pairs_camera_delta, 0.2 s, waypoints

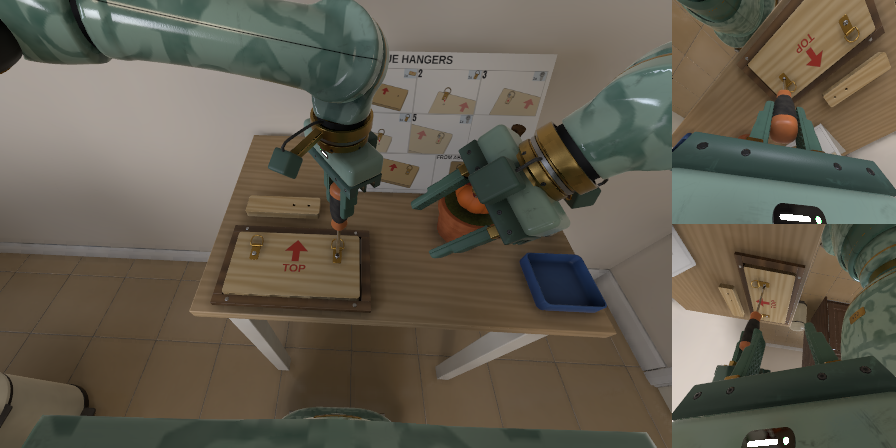R 120 2 348, -59 43 69, 24 90 -35, 56. L 6 -34 429, 0 58 82, -53 -69 49, 29. Base. Head 1 54. Camera 517, 0 -59 -80

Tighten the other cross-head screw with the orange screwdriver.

R: position x=+0 y=+0 z=+0 | L: position x=-1 y=+3 z=+3 rotation rx=-0.5 ry=+17.4 rz=+24.4 grip=-28 | base forward=+0 left=+0 turn_left=+0.0
